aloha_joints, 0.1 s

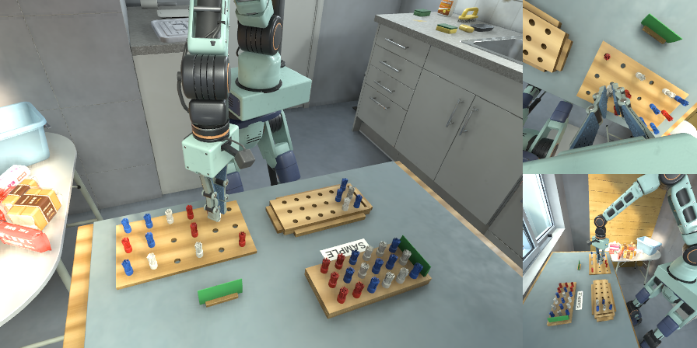R joints 56 34 16 100 -12 47 -64, 396 -348 90, 1 0 -100, 50 -87 1, 13. Torso joints 349. Base. Camera 828 -549 563, -63 46 -63, 56 83 4
[0.981, 0.597, 0.288, 1.752, -0.214, 0.814, -1.117, 0.09, 0.349, 0.000, 0.000, 0.000]

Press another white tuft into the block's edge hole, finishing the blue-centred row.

[0.932, 0.530, 0.299, 1.817, -0.200, 0.819, -1.059, 0.00, 0.349, 0.000, 0.000, 0.000]
